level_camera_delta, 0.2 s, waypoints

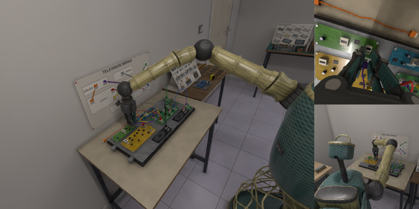R -204 635 776, 0 100 0, 61 0 79, 15. Base. Camera 718, -4 55 83, 100 7 0

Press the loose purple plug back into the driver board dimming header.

R501500500500500500495 B500500500
